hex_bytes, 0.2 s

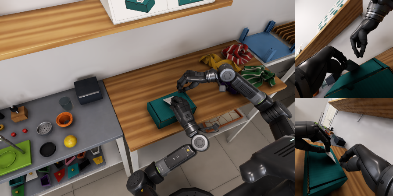R 174 720 578, -51 85 -8, -85 -49 18, 0, tips 15 41 124, 23 50 125, 7 50 125, -9 42 61, -21 40 55. L 141 717 501, -38 50 78, 22 87 -45, 0, tips 14 -42 124, 23 -54 125, 6 -54 125, -10 -43 56, -22 -42 51. Base. Camera 833, 1 81 59, 100 -1 0

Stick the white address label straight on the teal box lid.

84B8448668038097F7FEC8008008008008008008008008008008008008008008007FC8C37F7800800800FFF800800800800800800800800800800800800800800800800800800
